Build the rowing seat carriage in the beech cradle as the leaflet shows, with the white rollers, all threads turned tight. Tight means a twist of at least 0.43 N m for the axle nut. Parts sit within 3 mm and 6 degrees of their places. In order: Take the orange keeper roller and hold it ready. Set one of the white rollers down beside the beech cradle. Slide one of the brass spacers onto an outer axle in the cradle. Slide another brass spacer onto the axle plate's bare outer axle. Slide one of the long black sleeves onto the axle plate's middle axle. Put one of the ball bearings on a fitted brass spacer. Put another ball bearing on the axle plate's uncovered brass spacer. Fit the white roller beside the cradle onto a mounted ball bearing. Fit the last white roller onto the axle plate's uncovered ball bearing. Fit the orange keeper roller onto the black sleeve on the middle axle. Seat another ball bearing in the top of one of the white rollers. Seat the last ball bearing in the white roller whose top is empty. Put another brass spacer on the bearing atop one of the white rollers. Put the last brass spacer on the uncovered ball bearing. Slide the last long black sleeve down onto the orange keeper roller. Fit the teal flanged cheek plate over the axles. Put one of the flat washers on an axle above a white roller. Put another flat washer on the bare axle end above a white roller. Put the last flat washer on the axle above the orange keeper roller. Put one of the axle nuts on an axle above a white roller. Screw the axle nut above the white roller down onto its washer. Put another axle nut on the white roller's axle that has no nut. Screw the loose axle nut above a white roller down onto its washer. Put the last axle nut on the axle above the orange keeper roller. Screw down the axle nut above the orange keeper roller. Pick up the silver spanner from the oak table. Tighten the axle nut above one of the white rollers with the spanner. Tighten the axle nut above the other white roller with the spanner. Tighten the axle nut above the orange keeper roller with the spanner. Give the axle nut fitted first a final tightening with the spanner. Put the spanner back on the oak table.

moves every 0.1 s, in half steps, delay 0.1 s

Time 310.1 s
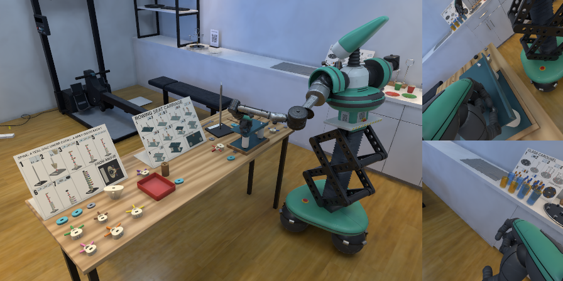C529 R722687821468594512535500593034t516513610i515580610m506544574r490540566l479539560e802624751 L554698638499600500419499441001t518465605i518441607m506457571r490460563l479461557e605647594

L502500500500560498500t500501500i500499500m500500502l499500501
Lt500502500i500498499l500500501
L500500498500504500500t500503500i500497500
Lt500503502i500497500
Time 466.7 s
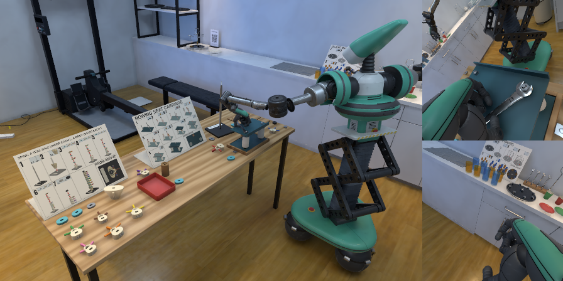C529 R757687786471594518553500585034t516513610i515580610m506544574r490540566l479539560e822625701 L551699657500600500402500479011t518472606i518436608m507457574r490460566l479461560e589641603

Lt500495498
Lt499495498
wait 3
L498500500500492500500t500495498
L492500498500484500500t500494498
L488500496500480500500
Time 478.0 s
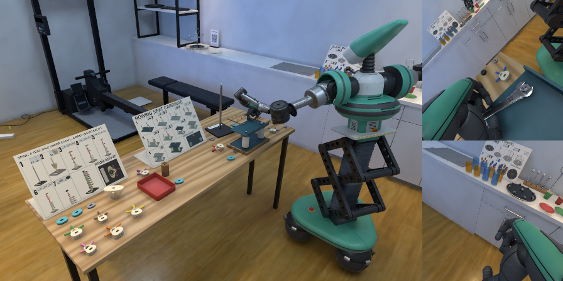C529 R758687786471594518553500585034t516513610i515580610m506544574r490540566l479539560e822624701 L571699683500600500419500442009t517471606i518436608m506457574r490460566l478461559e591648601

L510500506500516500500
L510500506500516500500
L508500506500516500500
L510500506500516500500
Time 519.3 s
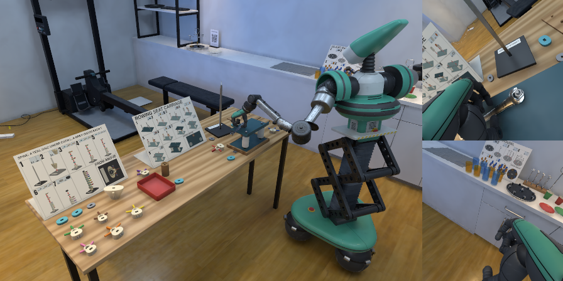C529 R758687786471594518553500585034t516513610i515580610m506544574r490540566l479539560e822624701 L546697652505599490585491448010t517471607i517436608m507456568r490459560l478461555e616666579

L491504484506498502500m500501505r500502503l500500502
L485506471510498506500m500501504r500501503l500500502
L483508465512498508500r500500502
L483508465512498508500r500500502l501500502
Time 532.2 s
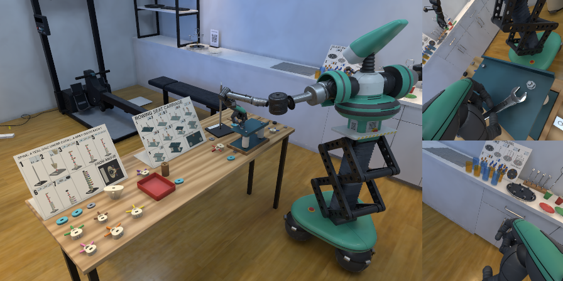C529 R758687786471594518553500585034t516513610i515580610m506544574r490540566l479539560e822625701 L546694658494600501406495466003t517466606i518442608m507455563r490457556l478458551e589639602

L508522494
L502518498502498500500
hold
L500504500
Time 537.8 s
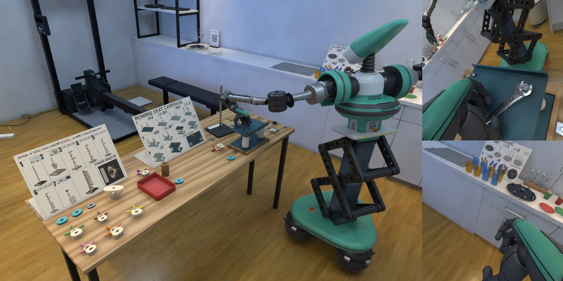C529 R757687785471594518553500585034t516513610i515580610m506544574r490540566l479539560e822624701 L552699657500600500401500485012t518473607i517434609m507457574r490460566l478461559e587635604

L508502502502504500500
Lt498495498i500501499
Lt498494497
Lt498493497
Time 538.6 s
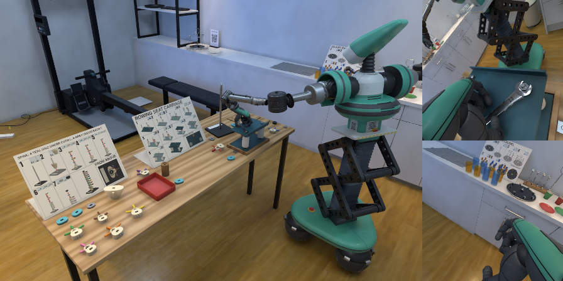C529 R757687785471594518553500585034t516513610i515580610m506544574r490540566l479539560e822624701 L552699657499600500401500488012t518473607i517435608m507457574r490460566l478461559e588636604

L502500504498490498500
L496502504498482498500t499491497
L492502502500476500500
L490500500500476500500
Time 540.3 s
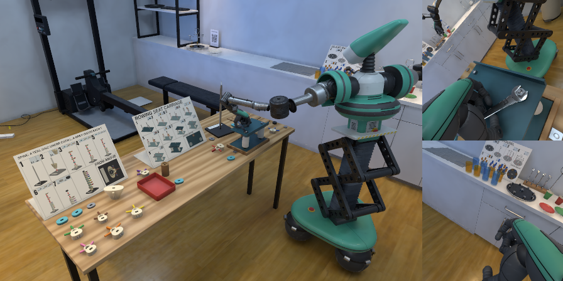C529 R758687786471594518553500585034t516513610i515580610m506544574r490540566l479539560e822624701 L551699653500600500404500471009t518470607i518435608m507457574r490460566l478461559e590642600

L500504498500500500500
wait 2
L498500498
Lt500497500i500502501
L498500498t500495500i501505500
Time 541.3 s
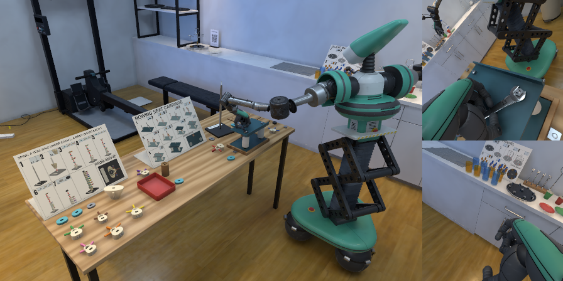C529 R758687786471594518553500585034t516513610i515580610m506544574r490540566l479539560e822624701 L551699653500600500404500471002t518466607i519441608m507457574r490460566l478461559e590642600

Lt500500498i500502498m500500499r500500499l500500499
Lt500498498m500500497r500500497l501499498
Li501504498l501500497
Lt500497499m500500497r500500497l501500497
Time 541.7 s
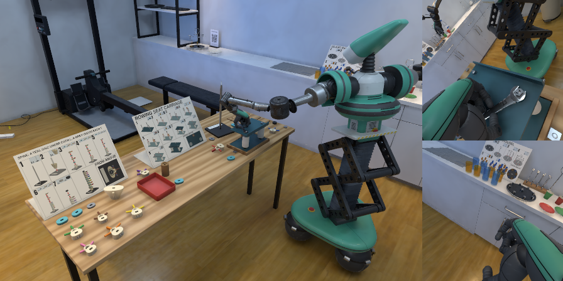C529 R757687786471594518553500585034t516513610i515580610m506544574r490540566l479539560e822624701 L551699653500600500404500471002t518467605i518442607m507457572r490460564l479461558e590642600

Lm500500497r500500497l500500498
Ll500499498
Lm500499498r500499498
L500498500
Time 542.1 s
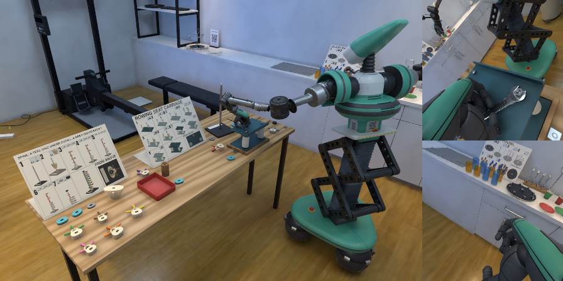C529 R758687786471594518553500585034t516513610i515580610m506544574r490540566l479539560e822624701 L551699653500600500404500471002t518466606i519442607m507457568r490459561l479460555e590642600

L500496504
L498494506
L494494512t500497499i500505498m500500499r500499499l500500499
L493496514
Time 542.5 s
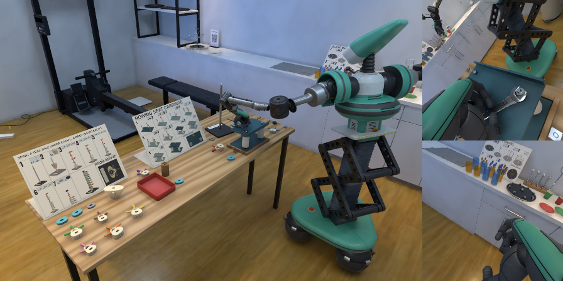C529 R757687786471594518553500585034t516513610i515580610m506544574r490540566l479539560e822624701 L550698654500600500404500471002t518466606i518442608m507456568r490459560l479460554e589641601

L493496516t501495498i501507497m500500497r500499498l500499498
L491498514
Lt501493497m500500497r499499497l500499498
hold
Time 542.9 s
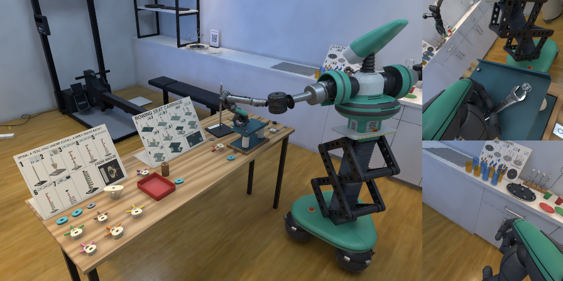C529 R758687786471594518553500585034t516513610i515580610m506544574r490540566l479539560e822624701 L548698657500600500404500471002t518467607i518443608m507456565r490458558l478459552e588636604

hold
L500498500
L500496502
L498478502i501507497m500499499l500499499
L498460502
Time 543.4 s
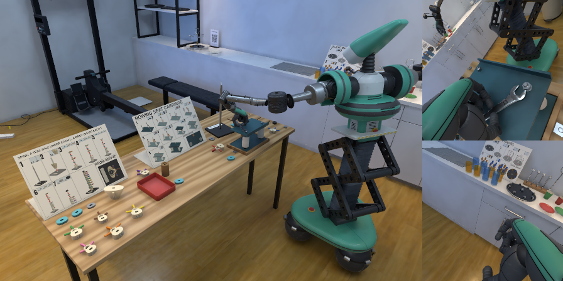C529 R757687786471594518553500585034t516513610i515580610m506544574r490540566l479539560e822624701 L548697657500600500404500471002t518467607i518442608m507456564r490457557l478459552e588636604

L498450504500498500500
L498452504500492500500
L498468506500482500500
L498486506500472500500
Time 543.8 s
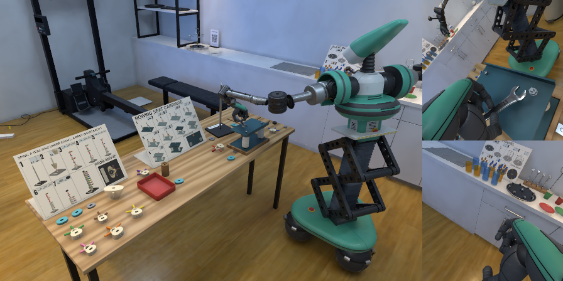C529 R758687786471594518553500585034t516513610i515580610m506544574r490540566l479539560e822624701 L548688658500600500406500467003t518467607i518443608m507455563r490457556l478458551e588638603

L498496506502462500500
L498498506502456502500
L498498506500454502500
L498498508500454502500e521532473
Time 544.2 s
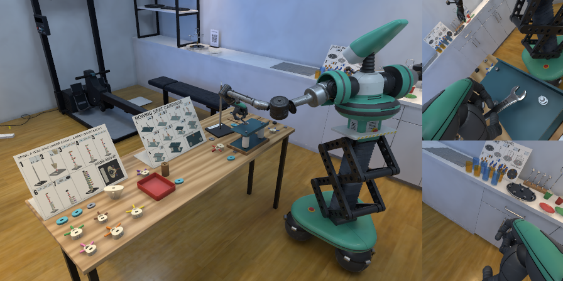C529 R757687786471594518553500585034t516513610i515580610m506544574r490540566l479539560e822624701 L547687660499600501418500443003t518467607i518443608m507455563r490457556l478458551e592646598

L498498508502452502500e521530471
L498498508502452502500
L498498508502454502500
L498496508502454502500
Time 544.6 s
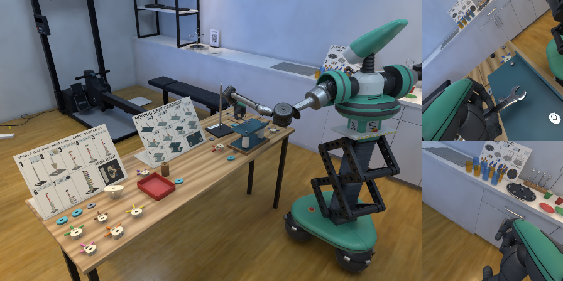C529 R758688786471594518553500585034t516513610i515580610m506544574r490540566l479539560e822625701 L547687661498600501442499419003t518467607i518443608m507455563r490457556l478458551e596652593

L498498508500452502500
L498498508500452502500
L498496508502454502500
L498498508502454502500
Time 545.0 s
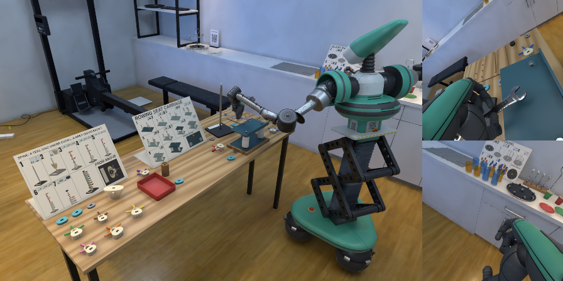C529 R758687786471594518553500585034t516513610i515580610m506544574r490540566l479539560e822624701 L546687663496600500472499404003t518467607i518443609m507455563r490457556l478458551e601658589

L498498508500452502500
L498498508500452502500
L498496508500454504500
L498498508500454504500t499494497i502507496r500500499e515504483
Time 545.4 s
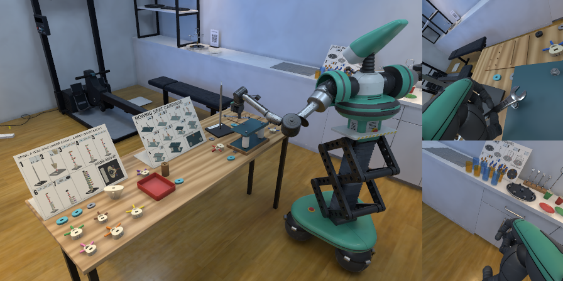C529 R758687786471594518553500585034t516513610i515580610m506544574r490540566l479539560e822625701 L546686665495600500506500400003t518467607i518443609m507455563r490457556l478458551e606661585

L498498508498452502500
L498496510498452502500
L498498510498454502500
L498498510498454502500
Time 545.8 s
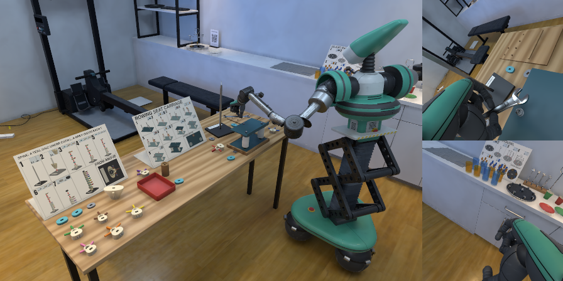C529 R758687786471594518553500585034t516513610i515580610m506544574r490540566l479539560e822624701 L545686666494600497539499408003t517467607i520443609m507455563r490457556l478458551e607661583

L498498508498452502500
L498496508498452502500
L498498510498452502500
L498496510498452502500
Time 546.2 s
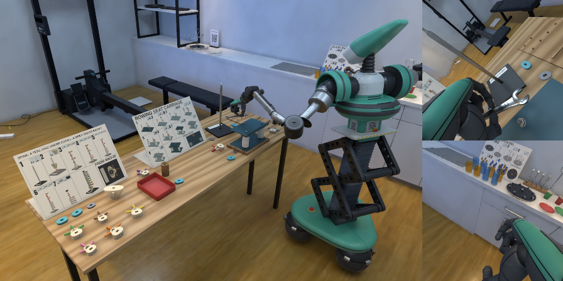C529 R758687786471594518553500585034t516513610i515580610m506544574r490540566l479539560e822624701 L545686668494600494567499426003t517467607i520443609m507455563r490457556l478458551e606661584

L498496510498454502500
L496498508498454502500
L496498508498454502500e475478519
L498496508498454502500
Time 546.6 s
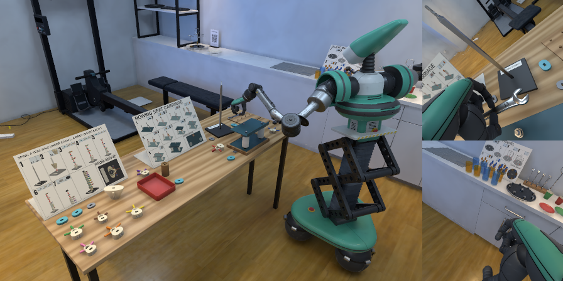C529 R758687786471594518553500585034t516513610i515580610m506544574r490540566l479539560e822624701 L544685670496599491588499452003t517467607i520443609m507455563r490457556l478458551e602658588

L498496508498460502500
L498498506498466500500
L498498504498474500500
L498498504498480500500
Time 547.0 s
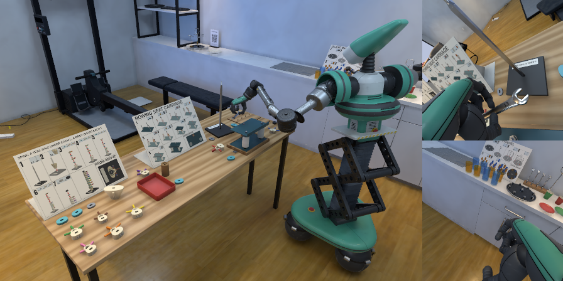C529 R758687786471594518553500585034t516513610i515580610m506544574r490540566l479539560e822624701 L544685671498599489597500477003t517467607i520443609m507455563r490457556l478458551e598655592

hold
L500498500500496500500
hold
hold
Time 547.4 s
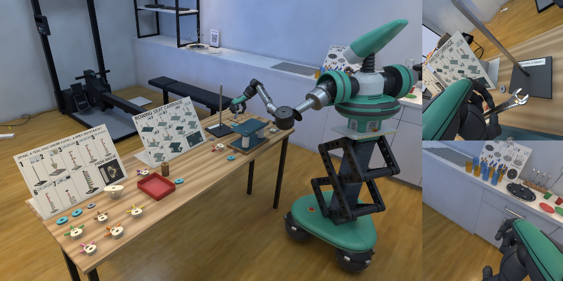C529 R757687786471594518553500585034t516513610i515580610m506544574r490540566l479539560e822624701 L544685671499599488599500484003t517467607i520443609m507455563r490457556l478458551e597654593

hold
B505500494
B512500483
L500500504 B521499470
B529498460
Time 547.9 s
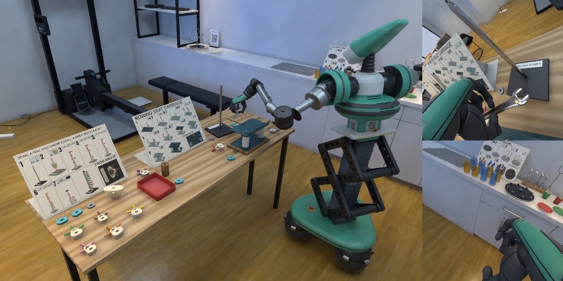C529 R760687786472594519555500584034t516513610i515580610m506544574r490540566l479539560e823624701 L544684676498599489598500482003t517467607i520443609m507455563r490457556l478458551e595654598

Lt501494497 B535497452
B539497447
B540497445
B539497447
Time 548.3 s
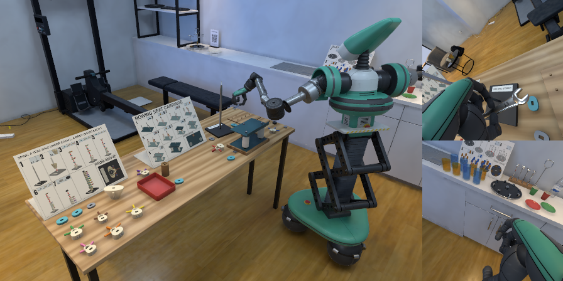C529 R780687793475594523567500574034t516513610i515580610m506544574r490540566l479539560e830624699 L550685717497599489595500468003t518467607i520443609m507455563r490457556l478458551e588654636

B535497451
B530498458
B522499468
B513499481
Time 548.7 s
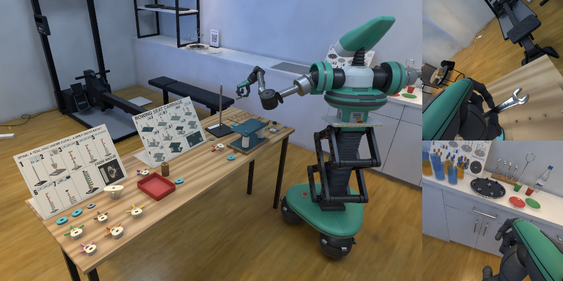C529 R798688797478594525576500565034t516513610i515580610m506544574r490540566l479539560e835624697 L560685752495599489590499456003t518467607i520443608m507455563r490457556l478458551e587653663

hold
hold
hold
hold
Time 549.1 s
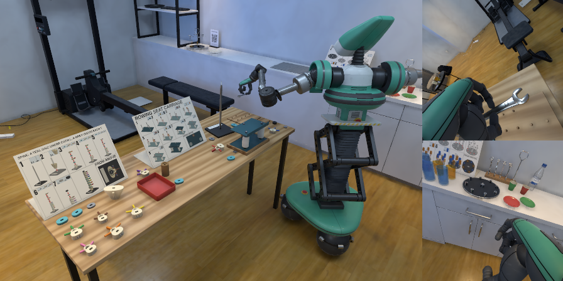C529 R801687796478594526577500563034t516513610i515580610m506544574r490540566l479539560e836624696 L562685756495599489589500454003t518467607i520443608m507455563r490457556l478458551e587653666

hold
hold
hold
hold
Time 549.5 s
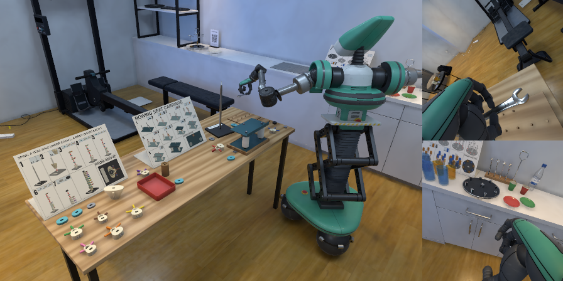C529 R801688797478594526577500563034t516513610i515580610m506544574r490540566l479539560e836624696 L562685757495599489589500454003t518467607i520443608m507455563r490457556l478458551e587654666

L482508493
L463518485
L447528478
L435532472500498500500
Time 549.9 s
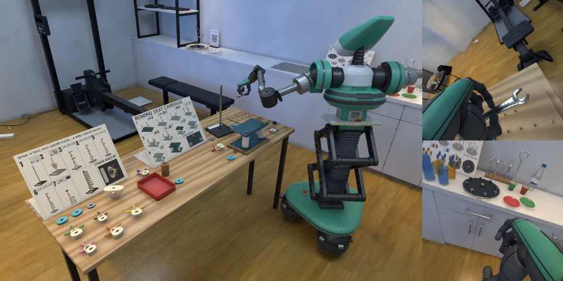C529 R801688797478594526577500563034t516513610i515580610m506544574r490540566l479539560e836624696 L557687755495599489589499454003t518467607i520443608m507455563r490457556l478458551e589656663

L423538467
L415542465502498500500e509510482
L411544463e507506484
L409546461502498502500t502493497e504504490
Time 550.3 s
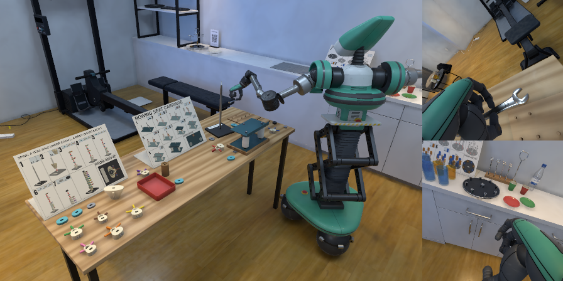C529 R801687797478594526577500563034t516513610i515580610m506544574r490540566l479539560e836624696 L541695748496599490589499455003t518467607i520443608m507455563r490457556l478458551e590658660

L409546461
L409546463
L409546463502498502500
L409546463
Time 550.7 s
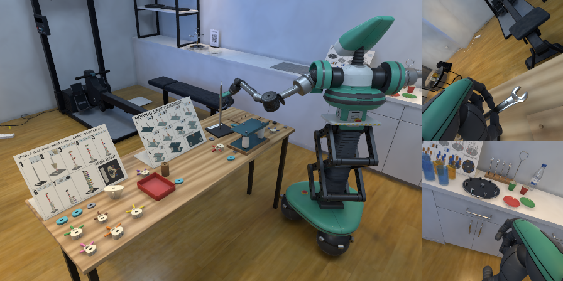C529 R801687797478594526577500563034t516513610i515580610m506544574r490540566l479539560e836624696 L525704741496599490589499455003t519467607i520443608m507455563r490457556l478458551e591658660

L411544465
L415542467
L429542473500498502500
L445544480
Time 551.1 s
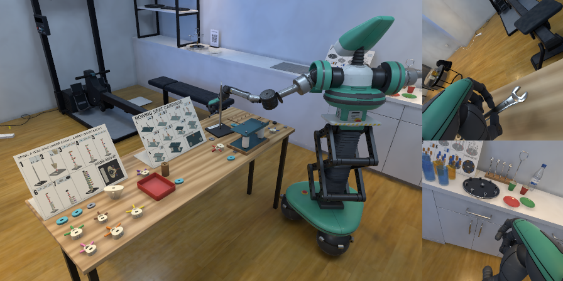C529 R801687797478594526577500563034t516513610i515580610m506544574r490540566l479539560e836624696 L504715733496599490590499456003t519467607i520443608m507455563r490457556l478458551e588657669

L468542489
L484536495
L494522498
L498508500
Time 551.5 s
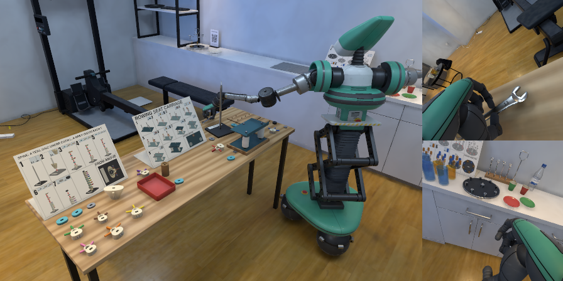C529 R801687797478594526577500563034t516513610i515580610m506544574r490540566l479539560e836624696 L498723731496599490590499457003t519467607i520443608m507455563r490457556l478458551e588658675

hold
hold
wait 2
L500498502
hold
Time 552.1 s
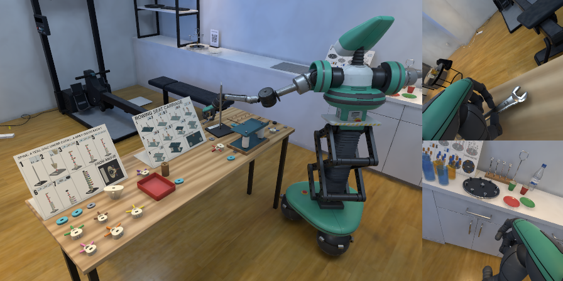C529 R801687797478594526577500563034t516513610i515580610m506544574r490540566l479539560e836624696 L498724731495599490590500457003t519467607i520443608m507455563r490457556l478458551e588658675

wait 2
L500500500
L500506500
L502510500
L502512500
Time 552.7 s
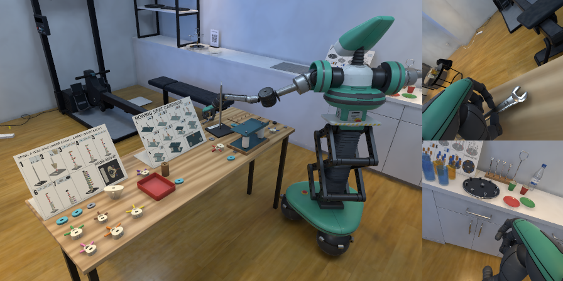C529 R801687797478594526577500563034t516513610i515580610m506544574r490540566l479539560e836624696 L498725731495599490590500457003t519467607i520443608m507455563r490457556l478458551e589658675

L500510500
L500510500
L500510500
L500510500
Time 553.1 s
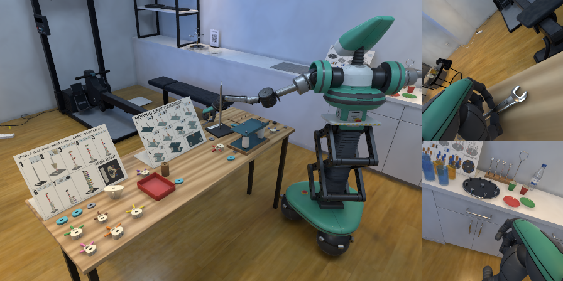C529 R801687797478594526577500563034t516513610i515580610m506544574r490540566l479539560e836624696 L498727731495599490590500457003t519467607i520443608m507455563r490457556l478458551e589659677

L500510500
hold
L500498500
hold
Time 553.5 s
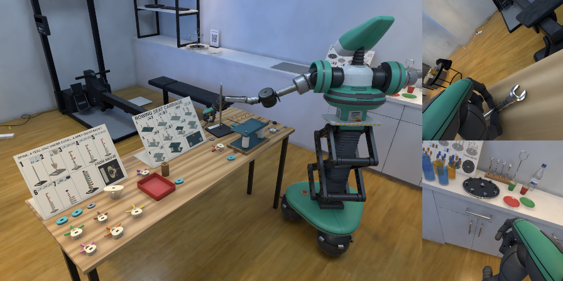C529 R801687797478594526577500563034t516513610i515580610m506544574r490540566l479539560e836624696 L498728731495599490590500457003t519467607i520443608m507455563r490457556l478458551e589659677

hold
hold
hold
hold
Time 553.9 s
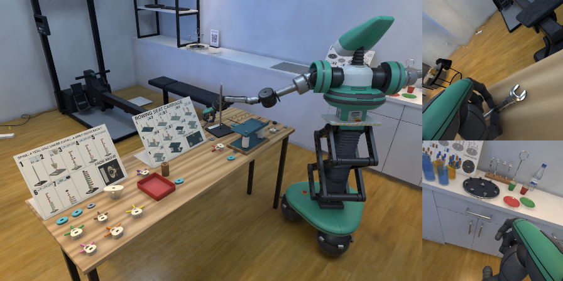C529 R801687797478594526577500563034t516513610i515580610m506544574r490540566l479539560e836624696 L498728731495599490590500457003t519467607i520443608m507455563r490457556l478458551e589659677

Lt500495498i500504498
Lt500499499i500501499
Lt500501500i500499500
Lt500502500i500498500
Lt500503500i500497500
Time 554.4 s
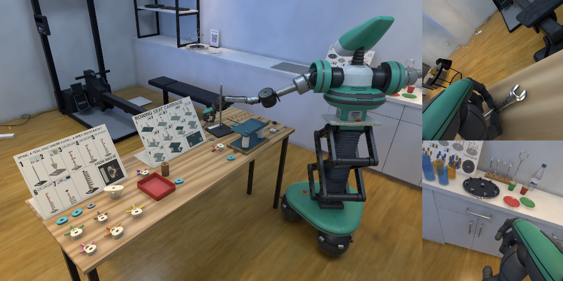C529 R801687797478594526577500563034t516513610i515580610m506544574r490540566l479539560e836624696 L498728731495599490590500457003t519467607i519443608m507455563r490457556l478458551e589659677

Lt499505500i499493500m500501504r500501502l500501501
Lt499505500i499492500m500502507r500502506l501503503
Lt499503500i498494500m500502507r500501505l501502506
Lt499501499m500500506r500501503l501501504
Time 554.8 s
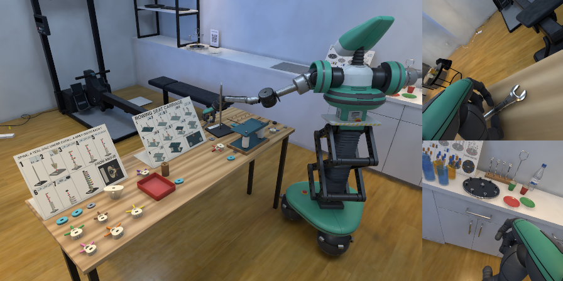C529 R801687797478594526577500563034t516513610i515580610m506544574r490540566l479539560e836624696 L498728731495599490590500457012t518473607i519435608m507457568r490459559l478460553e589659677

Lm500500505r500502503l500500502
Lr500502504l500500502
Ll500500503
Ll500500502
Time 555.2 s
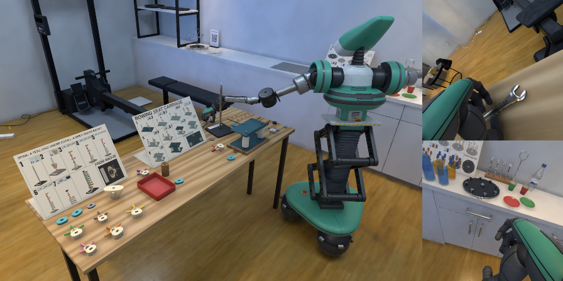C529 R801687797478594526577500563034t516513610i515580610m506544574r490540566l479539560e836624696 L498728731495599490590500457013t517473606i517434608m507457574r490461564l478460557e589659677

Lr500499501l501500502
L502496500r500499501
L502482502
L506462506l500501501
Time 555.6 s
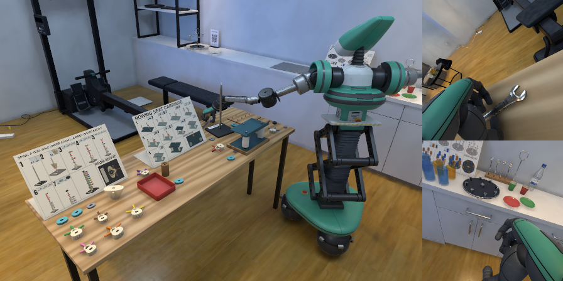C529 R801687797478594526577500563034t516513610i515580610m506544574r490540566l479539560e836624696 L498728731495599490590500457013t517473606i517434608m507457574r490460566l479460559e589659677

L514438511
L530428511500506500500t500504500i500496499
L558428500500522500500t499508500i499492499
L581434483500534500500
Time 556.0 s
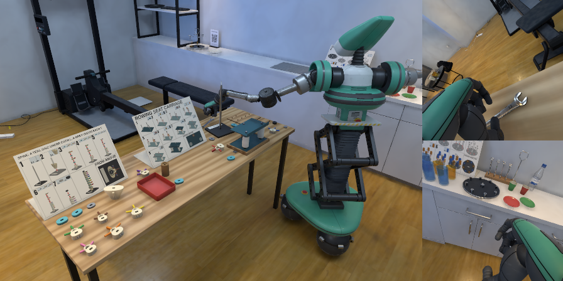C529 R801687797478594526577500563034t516513610i515580610m506544574r490540566l479539560e836624696 L503715734494599491589501454016t517475606i517432608m507457574r490460566l478461560e588656670

L599436468498538500500
L609438460496534500500
L614440456496522500500
L616442456496506500500
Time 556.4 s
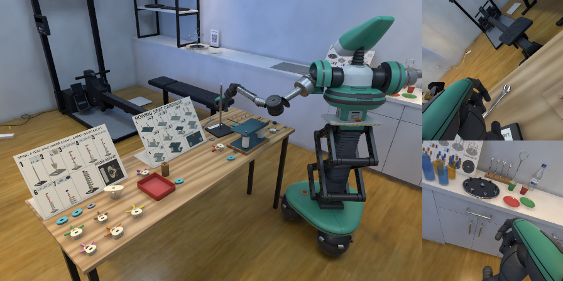C529 R801687797478594526577500563034t516513610i515580610m506544574r490540566l479539560e836624696 L523702727490599491575501434024t516481606i516426607m507457574r490460566l478461560e595660650

L618444456496484498500
L617444458496466498500
L613446460496450498500
L607448464496440498500e510504492
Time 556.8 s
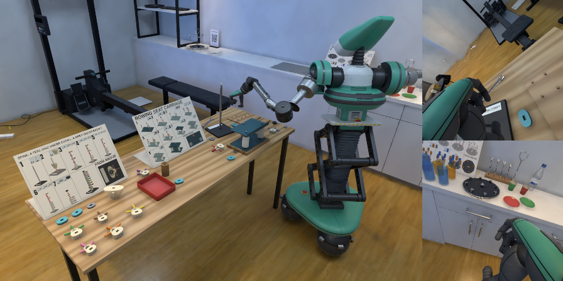C529 R801687797478594526577500563034t516513610i515580610m506544574r490540566l479539560e836624696 L547690718491599488584501445025t516481606i516426607m507457574r490460566l478461560e606664636

L585458471496444498500e496500504
L563470478496456498500e488498512
L536484487496474498500
hold
